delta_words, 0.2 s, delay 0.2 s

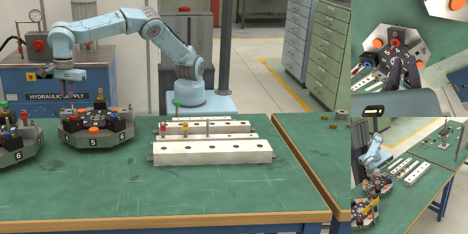R -385 467 1275, -4 99 -10, -93 0 36, 17. Base. Camera 655, 0 40 92, 100 0 0

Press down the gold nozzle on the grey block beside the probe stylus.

R left 20 down 32 away 28 tipaway 5 tipright 2 B500500500
